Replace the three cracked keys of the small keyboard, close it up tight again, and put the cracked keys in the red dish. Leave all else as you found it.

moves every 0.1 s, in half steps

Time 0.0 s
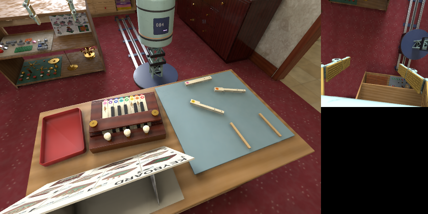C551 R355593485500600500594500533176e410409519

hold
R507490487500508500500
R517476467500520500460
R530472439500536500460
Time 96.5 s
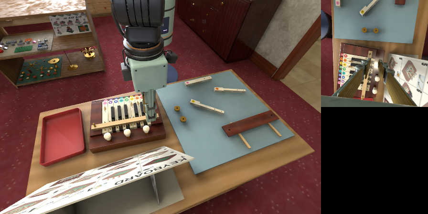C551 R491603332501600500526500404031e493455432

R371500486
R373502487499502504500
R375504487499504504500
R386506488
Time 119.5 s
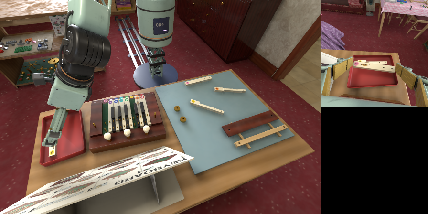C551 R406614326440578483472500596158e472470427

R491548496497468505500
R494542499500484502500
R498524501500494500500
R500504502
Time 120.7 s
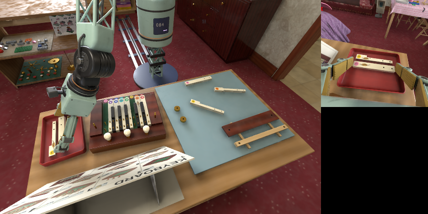C551 R405629326441577476462500592158e470476424

R500522500500500500510
R500510500498500500508
R500504500
hold
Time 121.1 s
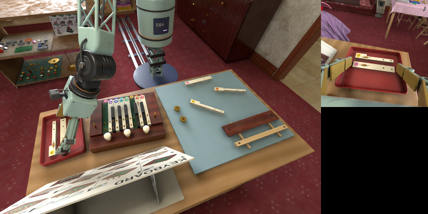C551 R405631326441577475462500592167e469478424

hold
hold
R500482500
R500462500
R500446500
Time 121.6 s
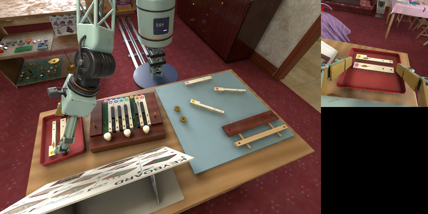C551 R405627326441576475461501592167e470475425

R502444500502502499500
R511434507503514495500
R521420507505528489500
R532428510506540483500
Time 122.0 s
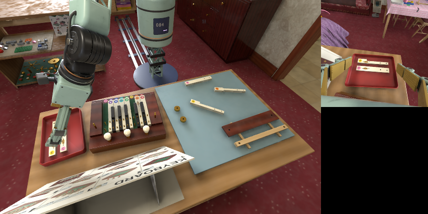C551 R407613327442579481470501595167e471466428

R540452512506550477500
R548472514505558472500
R556480516501564469500
R562486517498572467500
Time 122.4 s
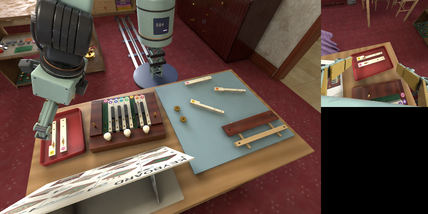C551 R416605330454589503510502599167e472468427

R563492520494574466500
R564498518490574465500
R563496520484574467500
R564494518479576468500
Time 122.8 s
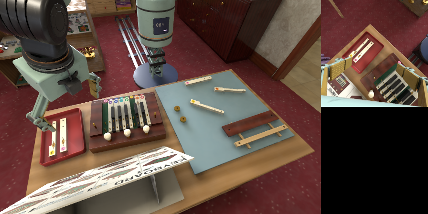C551 R430603334480597512561502580167e468469428

R564496518480578474500
R564498518484578482500
R563500520498576491500
R559500519511572499500
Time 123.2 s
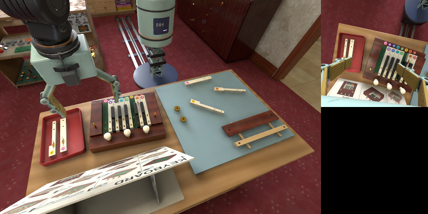C551 R443602338496600507594502534167e468460432

R560506517525572500500
R561506519533574498500
R561508519537574493500
R561508519538572489500
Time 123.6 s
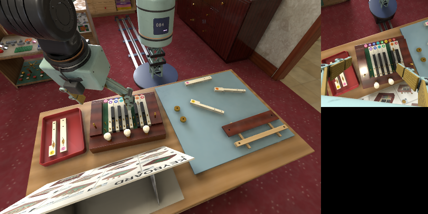C551 R456603342505596526598501480167e471473426

R561506521537572483500
R563508520534574478500
R561508521532574473500
R563508520529574468500
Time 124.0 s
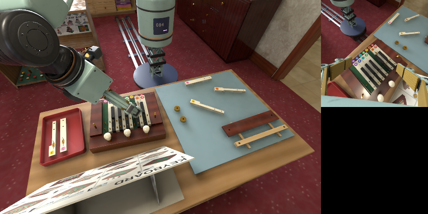C551 R469604346533587537574501433167e464487421

R562510517523574465500
R560512517519574464500
R546516514512560468500
R529518507506544477500
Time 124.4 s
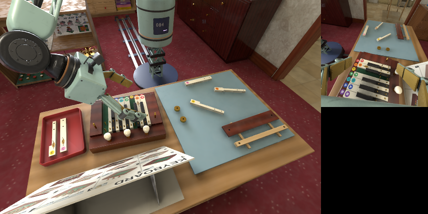C551 R480606349563573526537501407167e454484425

R516516504501524486500
R505510503500510492500
R502508500
R500508500
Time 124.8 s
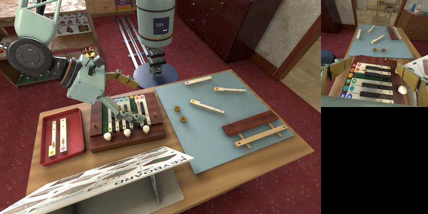C551 R483609350572567517523500403167e451483427

R500506500
hold
hold
hold
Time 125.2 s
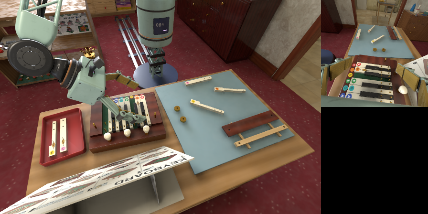C551 R483610350572567517523500403167e451483426

R500526500
R500548500
R500556500
R500538500500500500486
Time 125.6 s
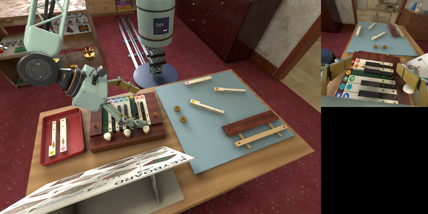C551 R483618350573567518523500403167e450489425

R500522500
hold
hold
hold
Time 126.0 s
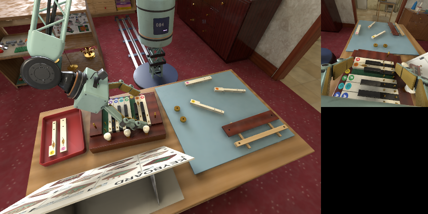C551 R483620350572567518523500403159e450491424

hold
hold
R500500500500500500490
hold
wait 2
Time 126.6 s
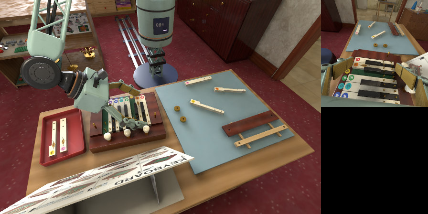C551 R483620350572567517523500403159e450491424

hold
hold
R500482500
R500462500
R500450502
